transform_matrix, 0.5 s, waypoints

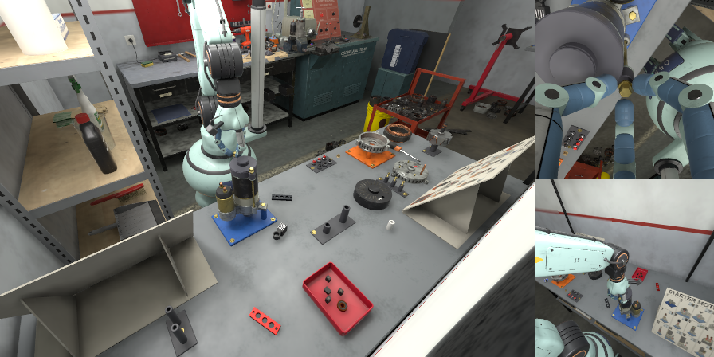R 243 -57 257, 0 0 -100, -100 -2 0, 17, tips 0 -17 146, 14 8 146, -15 8 146. Base. Camera 802 -302 658, -64 41 -65, 55 84 -1
matrix: 0.017 -1.000 0.000 0.243 -1.000 -0.017 0.000 -0.057 0.000 0.000 -1.000 0.257; gripper: 0.017; thumb: 0.000 -0.017 0.146; index: 0.014 0.008 0.146; middle: -0.015 0.008 0.146
base: 0.000 0.000 0.000

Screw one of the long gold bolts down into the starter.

matrix: 0.905 -0.425 0.000 0.243 -0.425 -0.905 -0.001 -0.057 0.000 0.001 -1.000 0.260; gripper: 0.018; index: 0.014 0.009 0.146; middle: -0.015 0.009 0.146
